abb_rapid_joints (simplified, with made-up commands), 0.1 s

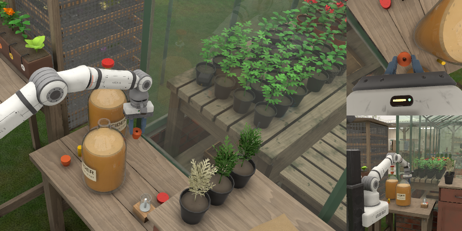R joints -3 58 55 -8 73 112, 752 5 189, -10 -15 -98, -96 27 6, 38. Torso joints 374. Camera 85 -1003 1369, 48 57 -67, 82 -56 11
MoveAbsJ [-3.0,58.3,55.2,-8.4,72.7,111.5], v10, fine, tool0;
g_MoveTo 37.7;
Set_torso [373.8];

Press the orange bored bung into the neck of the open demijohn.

MoveAbsJ [-2.4,53.7,57.1,-7.1,72.1,94.2], v300, fine, tool0;
g_MoveTo 22.4;
